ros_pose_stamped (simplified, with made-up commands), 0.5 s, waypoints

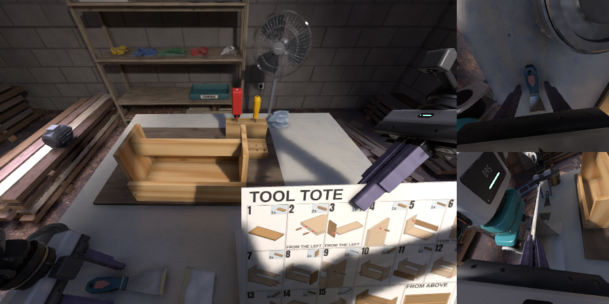R 308 -213 282, -40 63 -67, 87 3 -49, 3. L 242 278 16, 2 -34 -94, 100 6 0, 62. Base. Head 0 43. Camera 153 0 531, 73 0 -68, 0 -100 0
right_pose: {position: {x: 0.3081, y: -0.2131, z: 0.2823}, orientation: {x: -0.694, y: -0.593, z: -0.057, w: 0.405}}
right_gripper: {position: 0.0026}
left_pose: {position: {x: 0.2417, y: 0.2781, z: 0.0163}, orientation: {x: 0.676, y: 0.716, z: -0.120, w: 0.128}}
left_gripper: {position: 0.0616}
base: {forward: 0.0000, left: 0.0000, turn_left: 0.000}
head: {pan: -0.001, tilt: 0.749}

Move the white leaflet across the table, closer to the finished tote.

right_pose: {position: {x: 0.3065, y: -0.2118, z: 0.2416}, orientation: {x: -0.693, y: -0.592, z: -0.056, w: 0.407}}
right_gripper: {position: 0.0000}
head: {pan: 0.002, tilt: 0.749}
